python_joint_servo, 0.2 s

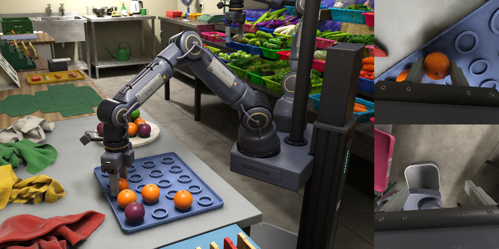R joints -2 6 19 78 -21 104 17, 385 -224 330, 0 0 -100, 0 -100 0, 110. L joints 35 34 -52 74 24 65 -62, 242 681 33, 0 0 -100, 38 -93 0, 48. Torso joints 462. Base. Camera -442 1309 586, 54 -76 -37, -81 -58 0
right.servo_j([-0.038, 0.099, 0.330, 1.353, -0.368, 1.809, 0.303])
right.gripper.move(0.110)
left.servo_j([0.613, 0.589, -0.913, 1.286, 0.419, 1.129, -1.083])
left.gripper.move(0.048)
torso.move(0.462)
base.move(0.000, 0.000, 0.000)

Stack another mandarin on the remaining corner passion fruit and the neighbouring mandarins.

left.servo_j([0.585, 0.562, -0.926, 1.283, 0.396, 1.155, -1.064])
left.gripper.move(0.045)
